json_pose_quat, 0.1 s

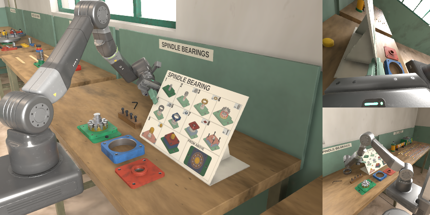R 564 49 145, -24 -87 -43, -87 -1 50, 3. Base. Camera -71 -929 576, 52 77 -37, 83 -56 -2
{"arm": {"position": [0.564, 0.049, 0.145], "rotation": [0.499, 0.685, -0.496, 0.186], "gripper": 0.003}, "base": [0.000, 0.000, 0.000]}

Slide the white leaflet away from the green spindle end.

{"arm": {"position": [0.571, 0.022, 0.144], "rotation": [0.501, 0.685, -0.496, 0.186], "gripper": 0.000}}
